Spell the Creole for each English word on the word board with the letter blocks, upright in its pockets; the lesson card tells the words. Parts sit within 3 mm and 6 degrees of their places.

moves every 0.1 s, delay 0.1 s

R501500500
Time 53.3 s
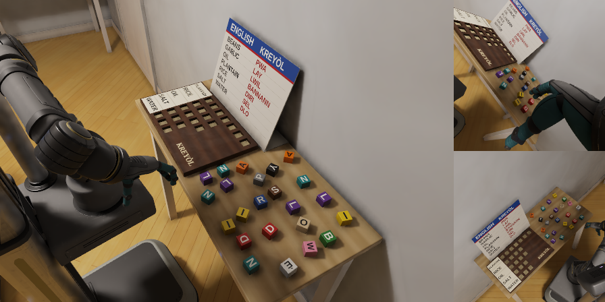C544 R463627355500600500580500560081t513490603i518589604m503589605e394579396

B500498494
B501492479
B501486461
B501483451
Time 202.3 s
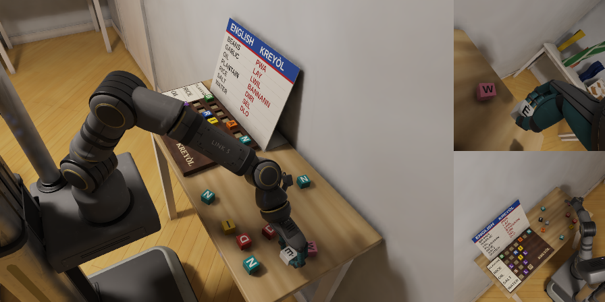C544 R537670345499600500562501421026t513520604i518558605m503558605e451585375

R471491550502484503500
R469495555502483503500
R468498557502483503500
R468499557502484504500
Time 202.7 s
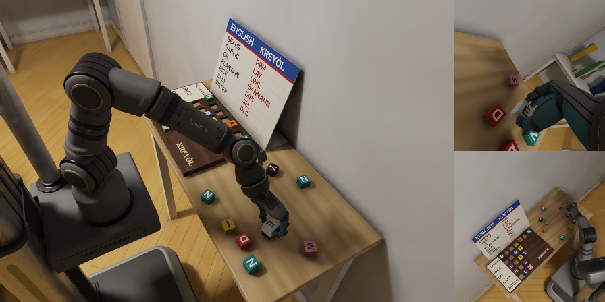C544 R526667365496600502577504436026t513520604i518558605m503558605e439579381

R468500557502484504500
R468500557503483504500
R468500557503483504500
R468500557503483503500
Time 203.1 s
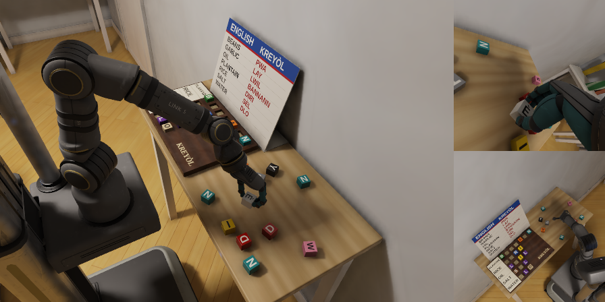C544 R516667383492600503587509451026t513520604i518558605m503558605e431577386

R468501557503484503500
R468501557504484503500
R468500557504484504500
R468500557504483504500
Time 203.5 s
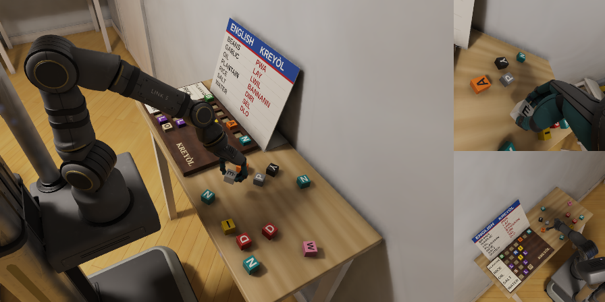C544 R502667406487599504595513472026t513520604i518558605m503558605e419576390

R468500557504483503500t500511498e484500505
R468501557504483503500e487500504
R468500557505484503500
R468500557505484503500
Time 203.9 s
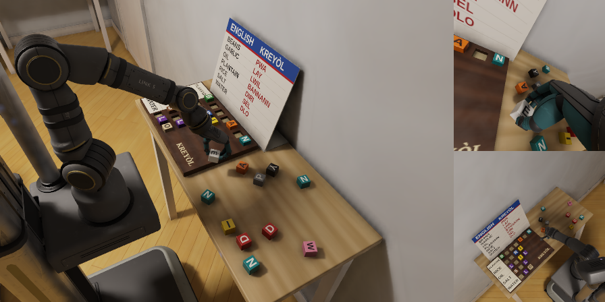C544 R491667427483598505598517493026t512520605i518558605m503558605e414576391

R468500557505484503500
R468500557505483503500
R468500558505483503500
R468500558506483503500
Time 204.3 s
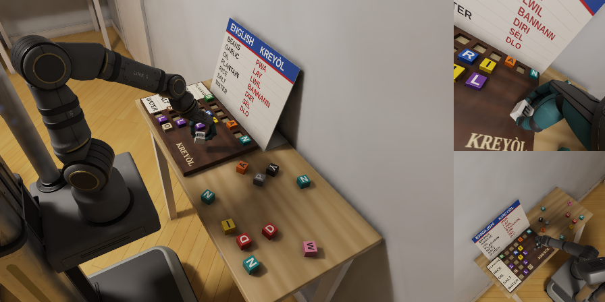C544 R479667447479598506597520515026t512520605i518558605m503558605e415576391

R468500558506484503500
R468500558506484503500
R468501558506484502500
R469503556506484502500
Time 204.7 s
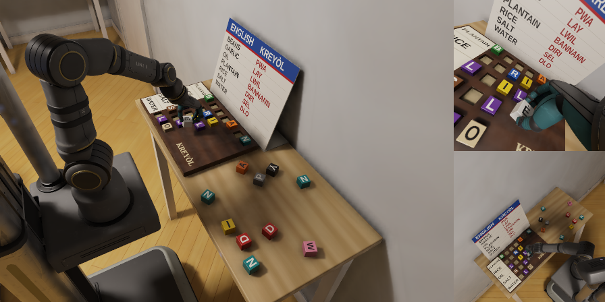C544 R467668468475597508591521535026t512520605i518558605m503558605e424576394

R471507551506486502500
R476512543505488502500
R485516528
R493517513502497501500
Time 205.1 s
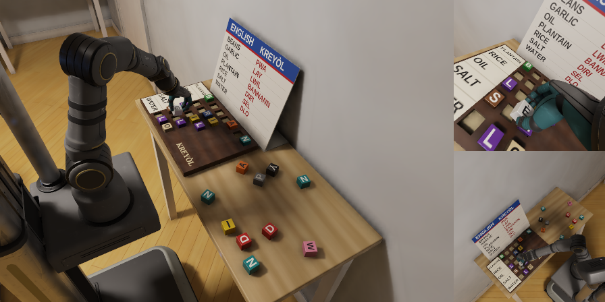C544 R458671485472596509584520550026t512520605i518558605m503558605e436580400

R498512504
R500506500
hold
hold
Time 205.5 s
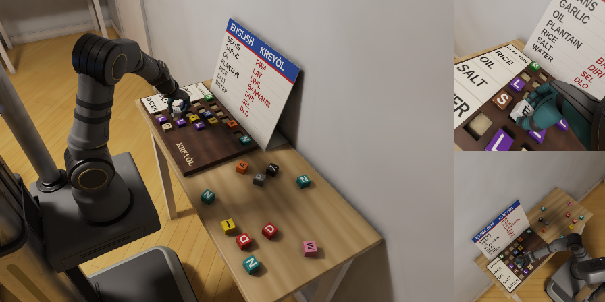C544 R457675486471595510584520551026t512520605i518558605m503558605e438581402

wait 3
R501500499
hold
hold
R501503499499500500500
R501507499498501500500
R502507499
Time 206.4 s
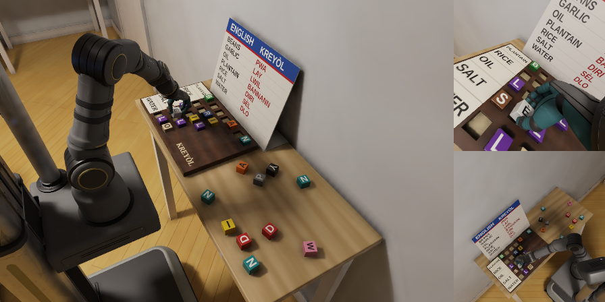C544 R458675485472595509584520550026t512520605i518558605m503558605e438581403

R503505499
R503502499
R503501499
R501502499499500497500
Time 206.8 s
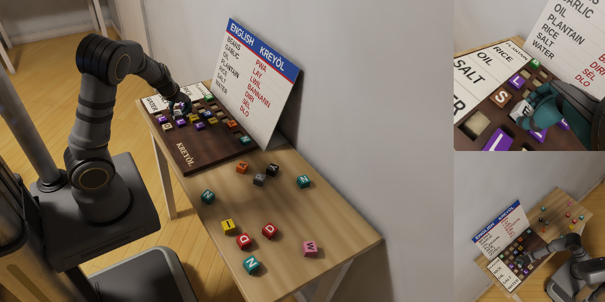C544 R458677485472596508584521549026t512520605i518558605m503558605e439581403

R500503500498500493500
R497505501496500487500
R495505501495500483500
R496504501496500486500
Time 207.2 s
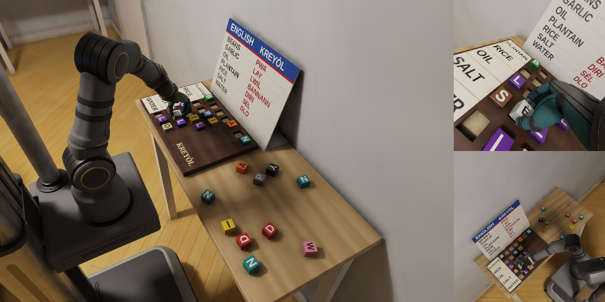C544 R458679485482598505586514549026t513519605i518557605m503557605e437582407

hold
hold
hold
R499501500499500496500t500509498i499496499m501498499
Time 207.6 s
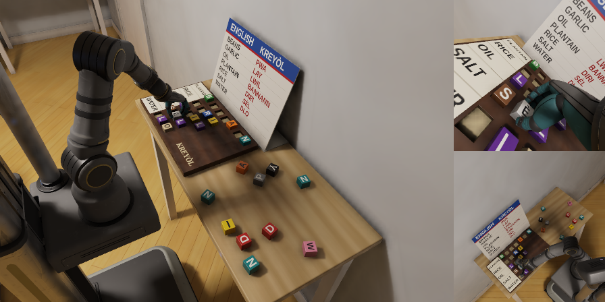C544 R457679486491600502587507549026t513519605i518557605m503557605e436582408

R498503500497500492500t500503500i500499500m500499500
R498503500498500492500t500499500i500501500m500501500
R499501500t500499500i500501500
R500500499500500499500t500498500i500502500m500502500
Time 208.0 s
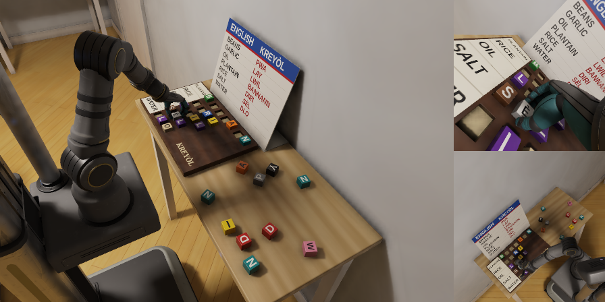C544 R457680486499600500587501549028t513518605i518558605m503558605e435583410

Rt500498500i500502500m500503500
Rt500496500i500504500m500505500
R500498499t500497500
R500494499t500499500
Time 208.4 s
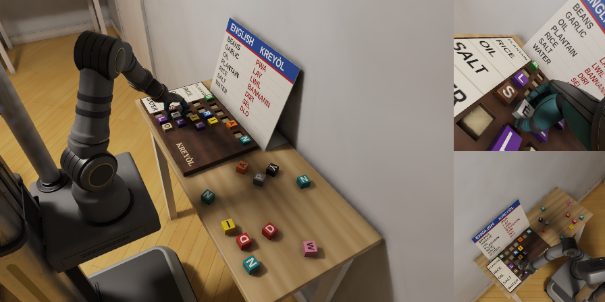C544 R457680486499600500587501548035t512515605i518562605m503562605e435583410

R501488499i500501500
R504481495
R509477489499501501500i500501500
R519479476498502502500
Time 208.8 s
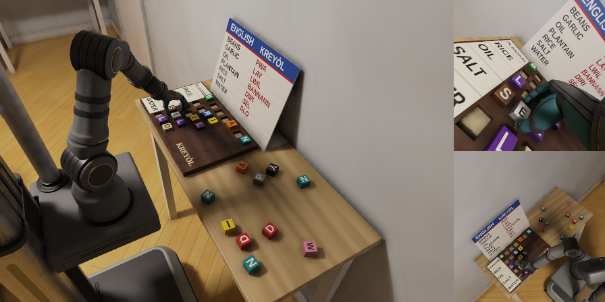C544 R457676485499600500587501548037t512514605i518563605m503564605e432580406

R528484465498503504500
R535490455498504505500
R539494451498504505500
R541497449497504505500
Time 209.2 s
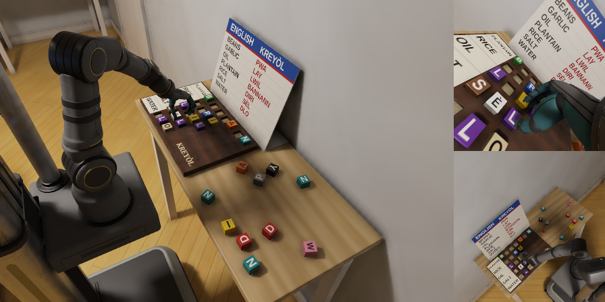C544 R467670471494600498589506545037t512515605i518564605m503564605e426577396

R541499449497504505500
R540500449497504505500
R540500449497505504500
R540500448497505504500
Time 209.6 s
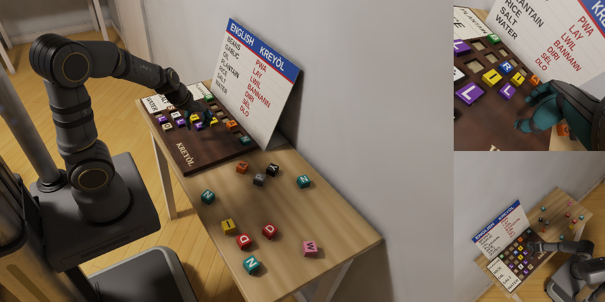C544 R481670453488599495591513540037t512515605i518564605m503564605e423576392

R540499448498505504500
R540499448498505504500
R540500448498505504500
R540500448498506503500
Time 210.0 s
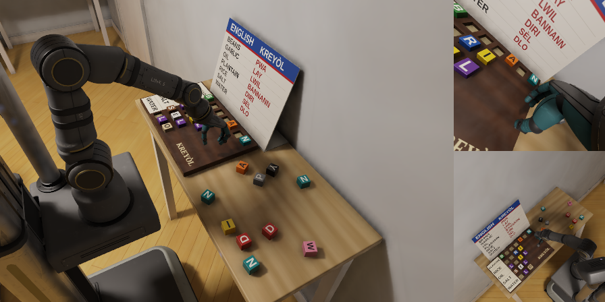C544 R495670434482598494592519533037t512515605i518564605m503564605e425576390

R540500448499506501500
R540500448499507500500
R540500448500506499500
R539500448500506498500
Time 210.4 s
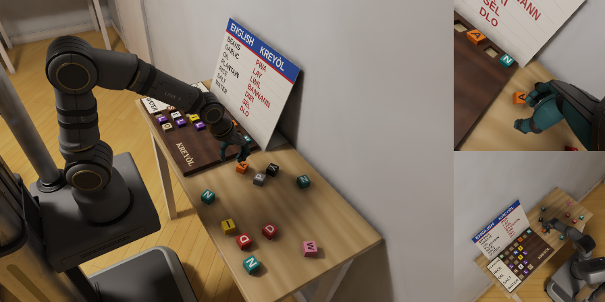C544 R509670415479598495594521525037t512515605i518564605m503564605e432577389

R539500448500506497500
R539500448500506496500
R539500448500506495500
R539500448501505495500
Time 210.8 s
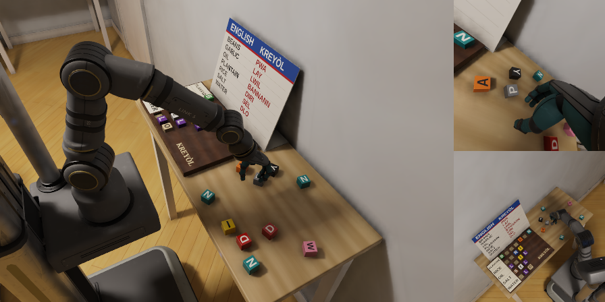C544 R523670396482598497597518518037t512515605i518564605m503564605e441580386

R538500448501505495500e525511481
R539500448501504494500
R538500448500505494500
R538502449500504494500
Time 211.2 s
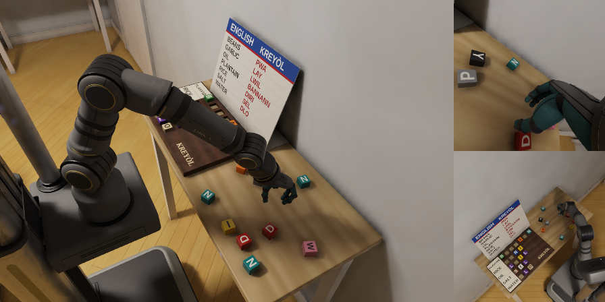C544 R538670376489599499599512513037t512515605i518564605m503564605e450584378

R537505450500504494500
R534511455500504494500
R528516463500504494500
R518518476500504494500
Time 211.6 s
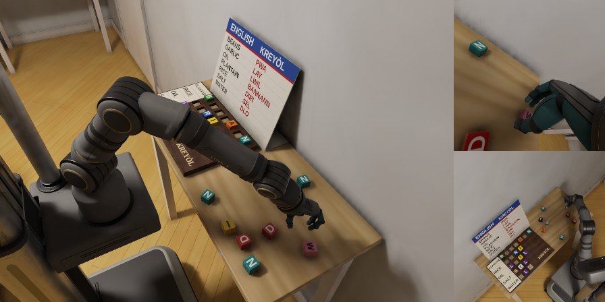C544 R551672359495600500600505508037t512515605i518564605m503564605e459592370

R510517487
R504512496
R502507499500501499500
hold
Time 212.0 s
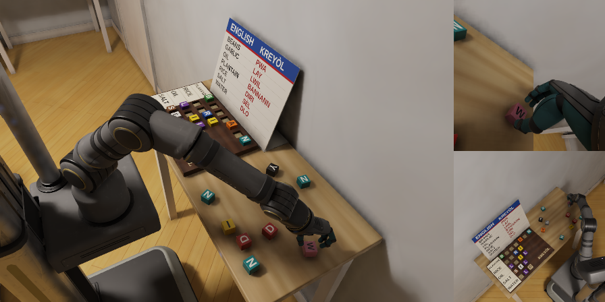C544 R554678354499600500600501505037t512515605i518564605m503564605e462595368

hold
hold
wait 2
R499499501
hold
